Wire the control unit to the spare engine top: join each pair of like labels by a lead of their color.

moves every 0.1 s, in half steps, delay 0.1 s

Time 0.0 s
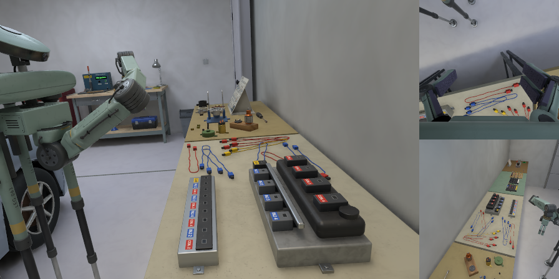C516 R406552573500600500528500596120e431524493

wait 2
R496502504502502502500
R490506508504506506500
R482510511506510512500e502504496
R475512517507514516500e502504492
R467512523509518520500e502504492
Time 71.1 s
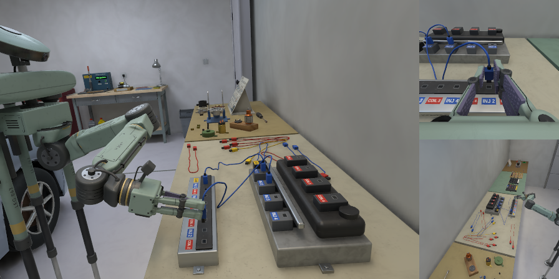C516 R487580397596529501501500400018e439544484

R498524500
R500520500500500498500
R500516500
R500516502
R502518502
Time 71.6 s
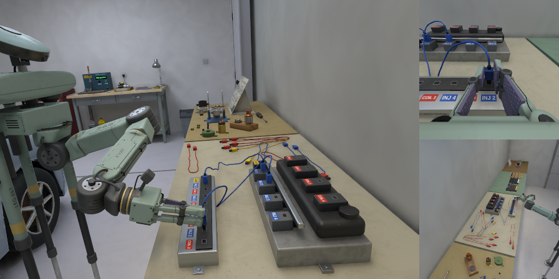C516 R486585397596527501501500400018e440547483

R504520502500500502500
R504526502500500504500
R508538504502500506500
R510544506504498508500
R512550506504498510500
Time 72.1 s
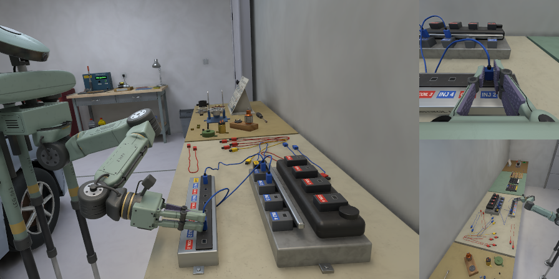C516 R487588397596527500500499400018e440549483

R512544506504498510500
R512542506
R508530504504500508500
R504516502504500504500
R502506500502500502500
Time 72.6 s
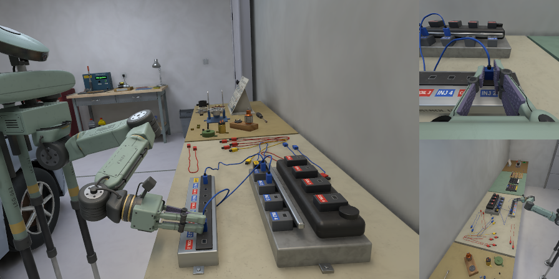C516 R487589397596527500501499400018e440549483

R502498500
R502496500
hold
hold
R500496500500500498513
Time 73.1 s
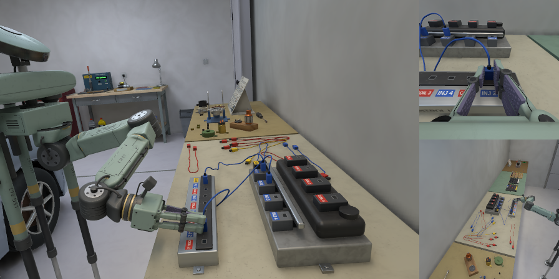C516 R487589397596528500501499400018e440549483

R500498500
hold
hold
hold
hold
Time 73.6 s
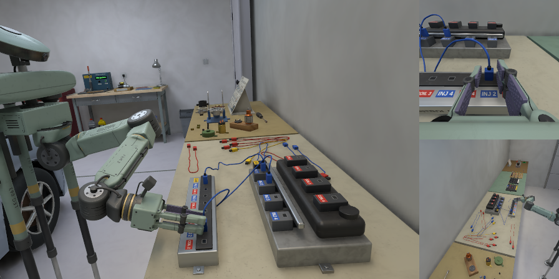C516 R487589397596527500501499400031e440549483

R494498500
R484494501
R466482499500496504500
R448466498500490512500
R444444496499486522500e487470476
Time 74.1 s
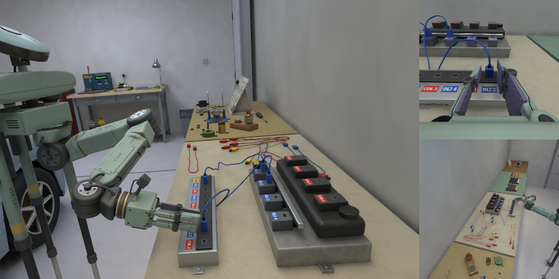C516 R480585397595531503504499400031e440547482

R454426496499480528500
R472414503497478532500
R488408514495476534500
R505422534493476532500
R518438557493476532500
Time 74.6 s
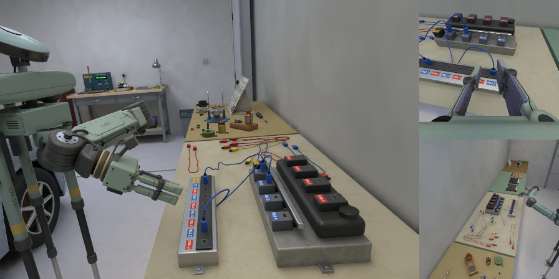C516 R474562401579558519525499403031e436538478

R530460575491476532500
R535470585491476532500e500480552
R535484587489476530500e498480556
R535488587487476528500e498484556
R539494589485476530500e500496556
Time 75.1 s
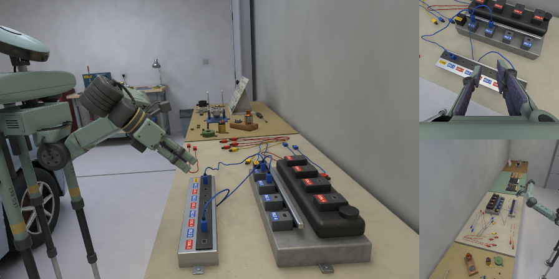C516 R483556423554580527545499411031e436534491

R537496585485478530500e498496552
R535498583485476528500e496498548
R532498575485476526500e497498538
R526500561485480522500e497498530
R519500541489486516500e497498520
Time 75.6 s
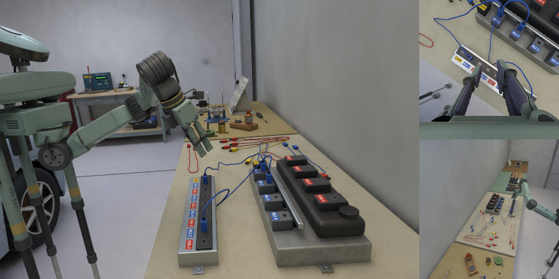C516 R491556441531592523560500420031e435533502

R509498520494492508500
R504500506
hold
hold
hold
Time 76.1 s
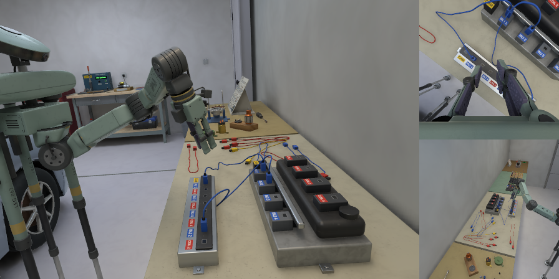C516 R492556444527594522563500422031e435533503

B501501500
B502505500
B504511500
R500500502 B506518500
B508523500
B510528500
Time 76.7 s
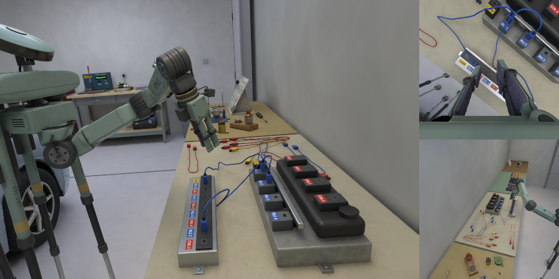C516 R496556449527594522563500422031e439533509

B511533500
B513537500
B514539500
B514541500
B514543500
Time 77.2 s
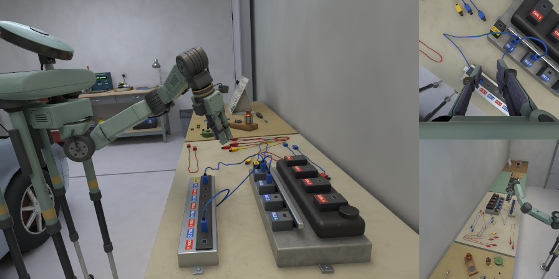C516 R508556466527594522563500422031e451533526

B515545500
B515543500
B515542500
B515541500
B513538500
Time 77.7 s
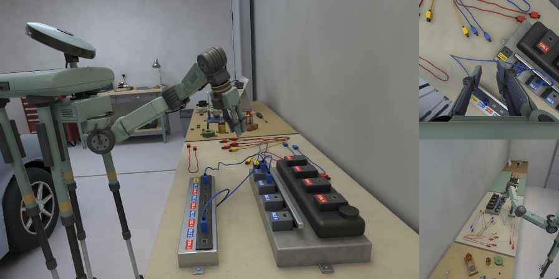C516 R523556487527594522563500422031e465533545

B512534500
B510529500
B509525500
B507520500
B505515500
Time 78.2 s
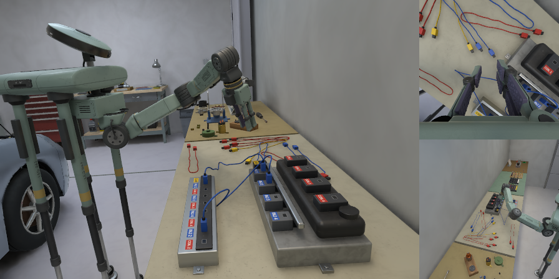C516 R531556498527594522563500422031e474533558

B503508500
hold
hold
hold
hold
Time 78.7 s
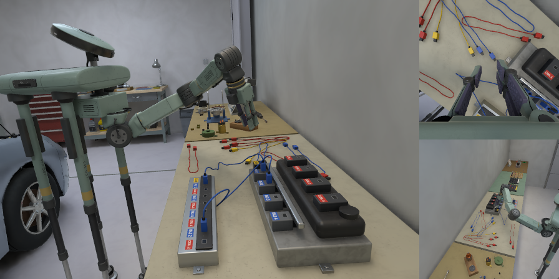C516 R532556500527594522563500422031e475533560

hold
R502508508496496504500
R503518520492492510500
R505534538485486516500e499508538
R506548552481480521500e494510554
R508556562477476523500e492512566
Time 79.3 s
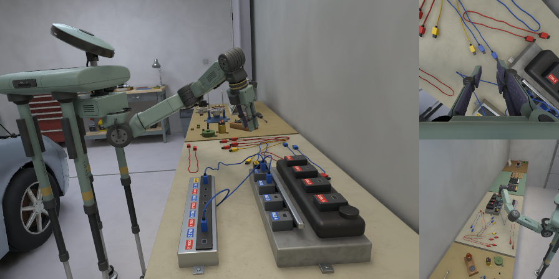C516 R533561505518597516569500427031e475535567

R508560566475476523500e494526570
R506560566475478519500e494538572
R506564568475478519500e488534574
R506564566473478519500e486538572
R506564564473476519500e484548569
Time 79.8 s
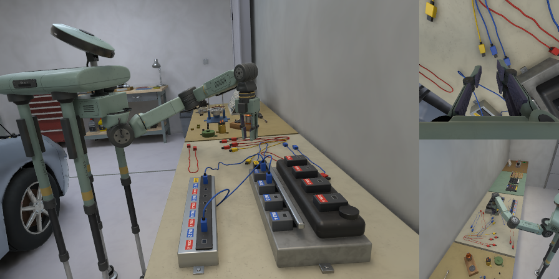C516 R534578524496600494583500445031e472544585

R506564556473478515500
R505556544478482511500
R501542528484488509500
R502526512492494506500
R500512502498498502500
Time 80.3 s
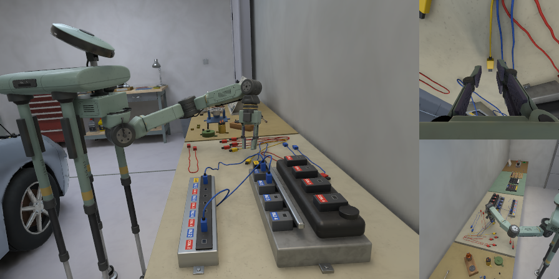C516 R535591534488596475590500457031e469555597

hold
hold
hold
R498520488500500500497
R495540480
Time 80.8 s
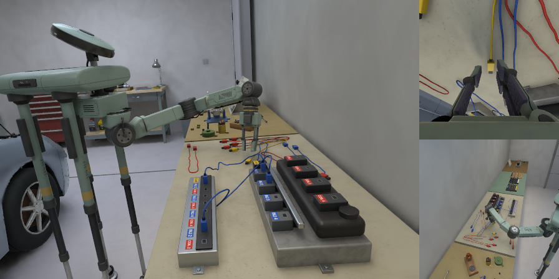C516 R535593533488596475591500457029e469556597

R497546484
R498538496
R500526500
R500516500
hold
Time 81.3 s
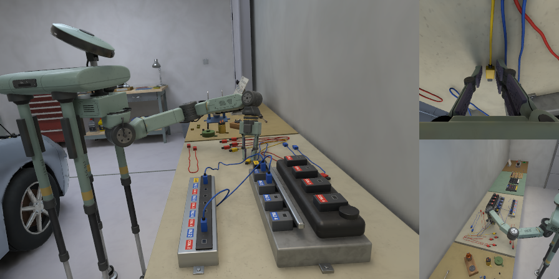C516 R535602531488596475591500457028e470560598

R500502500
hold
hold
R500500500500500498472
hold
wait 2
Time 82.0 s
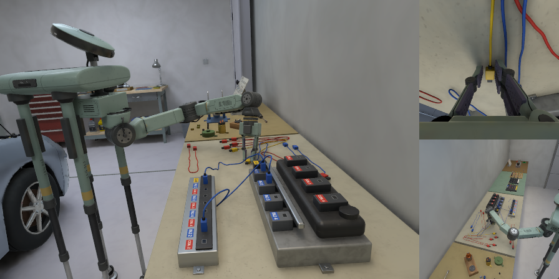C516 R535602531489596475591500457019e469560598

hold
hold
hold
hold
R500494500
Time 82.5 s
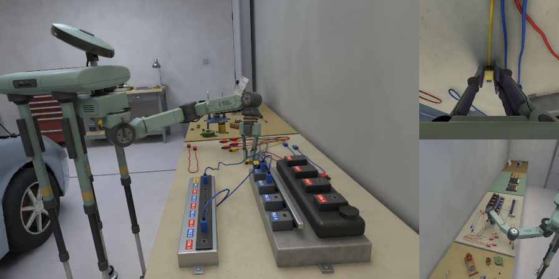C516 R535602531489596475591500457018e469560598

R500484500
R498468498502502500500
R496448494506508498500
R492432486512516494500
R487426474518522489500
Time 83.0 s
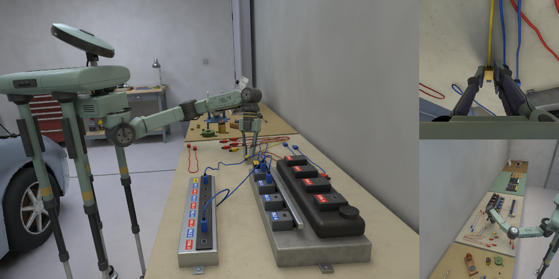C516 R534594531489597478589500454018e470554595

R479430465520526487500
R473434459523530485500
R471438455523530483500
R468442449523528483500
R466444445521528481500
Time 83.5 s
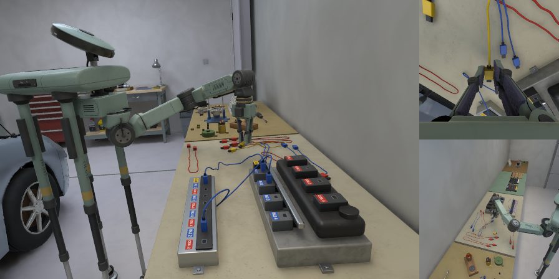C516 R528576521500600499575499434018e470539585

R464448445519528481500e497458462
R464452445517528479500
R462452443517528479500
R462456445517526477500
R460456443517526475500
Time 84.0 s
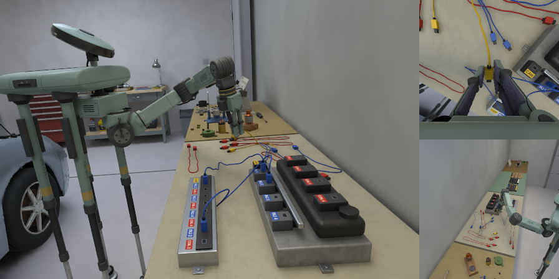C516 R519563506520597513556500417018e468527576

R460458443515526472500
R458458441513526472500e489468466
R458460441511526472500e501488464
R458464443511526472500e503492464
R456474440511524470500e495482466
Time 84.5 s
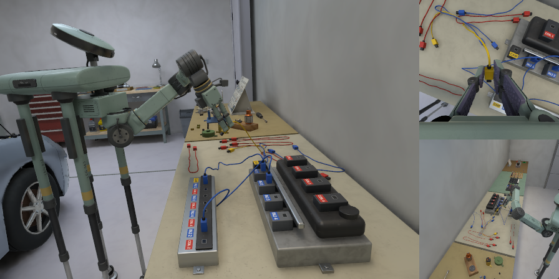C516 R507552489550585517533499406018e467521567

R450484438509522468500e495482462
R450504442507522468500e501492466
R452526448507522468500e505500468
R455550460505520466500e513516470
R459566473503518466500e525534473
